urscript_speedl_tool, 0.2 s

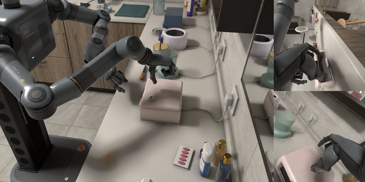R 109 542 838, 23 97 6, 94 -24 26, 47, tips 17 3 123, 27 89 124, 6 44 75, -13 40 67. L -62 608 883, 76 64 -11, 3 13 99, 43, tips 17 -6 123, 27 -86 125, 6 -43 75, -13 -40 66. Camera 1524, -1 59 81, 100 1 0

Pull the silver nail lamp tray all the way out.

speedl(in_tool([0.000, 0.000, 0.000, 0.00, 0.00, 0.00]), a=5) # right
rq_move(131) # right
set_thumb([0.000, 0.000, 0.000]) # right
set_index([0.000, 0.000, 0.000]) # right
set_middle([0.000, 0.000, 0.000]) # right
set_ring([0.000, 0.000, 0.000]) # right
speedl(in_tool([0.025, -0.018, 0.015, 0.09, -0.10, 0.18]), a=5) # left
rq_move(141) # left
set_thumb([0.000, 0.000, 0.000]) # left
set_index([0.000, 0.000, 0.000]) # left
set_middle([0.000, 0.000, 0.000]) # left
set_ring([0.000, 0.000, 0.000]) # left
